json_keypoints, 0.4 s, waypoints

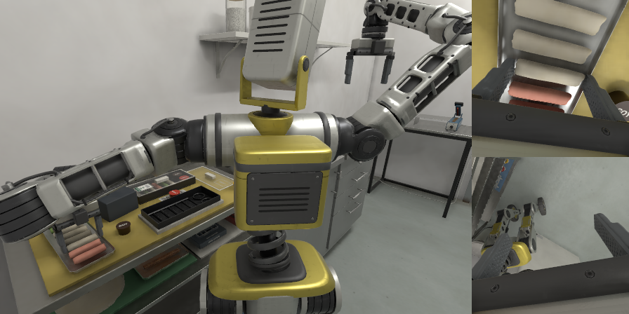R 301 -357 481, 0 0 -100, 0 -100 0, 110. L 134 535 33, 0 1 -100, 72 -69 0, 91. Base. Camera -533 111 537, 94 -6 -35, -6 -100 0
{"right": {"points": [300.9, -356.6, 601.0, 300.9, -291.6, 481.0, 301.0, -421.6, 481.0]}, "left": {"points": [134.0, 533.9, 153.0, 174.3, 496.4, 32.9, 94.3, 572.7, 33.1]}, "base": [0.0, 0.0, 0.000]}

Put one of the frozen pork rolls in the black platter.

{"right": {"points": [300.0, -356.7, 601.8, 300.0, -291.7, 481.8, 300.0, -421.7, 481.8]}, "left": {"points": [133.8, 534.5, 152.2, 171.2, 498.8, 31.9, 95.9, 571.6, 32.5]}, "base": [0.0, 0.0, -0.001]}
